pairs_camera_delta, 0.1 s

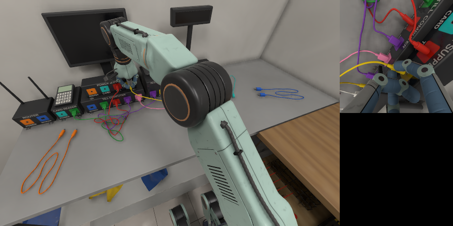R -191 -129 633, -10 49 86, -41 -81 42, 16, tips 0 28 102, 9 -2 143, -10 -3 143. Base. Head -21 47. Camera 490, 0 -68 -73

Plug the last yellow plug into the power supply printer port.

position x=-2 y=-3 z=+1 rotation rx=+0.3 ry=+0.0 rz=+0.0 grip=+6 thumb thumb_x=+0 thumb_y=+0 thumb_z=+0 index index_x=-24 index_y=-3 index_z=-16 middle middle_x=+23 middle_y=-1 middle_z=-14 | base forward=+0 left=+0 turn_left=+0.0
